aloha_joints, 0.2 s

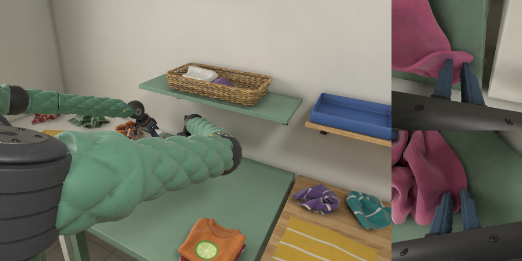R joints 68 8 -89 49 -93 44 -23, 1016 107 818, 26 45 -85, 86 -52 -1, 13. L joints 64 36 -82 65 -101 45 9, 1012 258 820, 40 -31 -87, 35 92 -16, 13. Torso joints 796. Base. Camera -31 -546 1558, 77 43 -46, 50 -87 3
[1.123, 0.624, -1.432, 1.137, -1.764, 0.780, 0.155, 0.12, 1.195, 0.147, -1.553, 0.853, -1.616, 0.775, -0.405, 0.12, 0.796, 0.000, 0.000, 0.000]

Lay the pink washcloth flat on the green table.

[1.122, 0.620, -1.431, 1.129, -1.754, 0.786, 0.147, 0.09, 1.193, 0.143, -1.556, 0.846, -1.618, 0.776, -0.406, 0.11, 0.795, 0.000, 0.000, 0.000]
